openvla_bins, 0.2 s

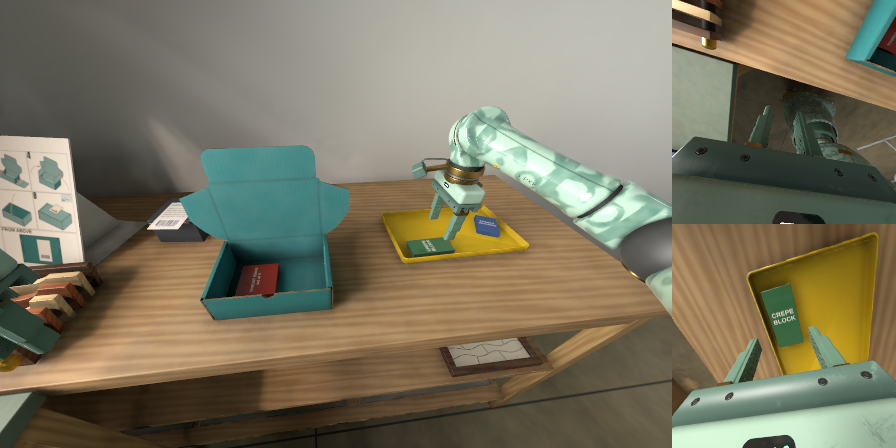R 251 1 532, -1 78 63, -10 -63 77, 67. L -344 130 244, 1 78 63, 99 -11 13, 29. Base. Head -10 39. Camera 424, 0 -78 -63

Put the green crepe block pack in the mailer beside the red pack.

130 129 130 127 126 126 146 128 128 128 128 128 128 68 128 128 128 128 128
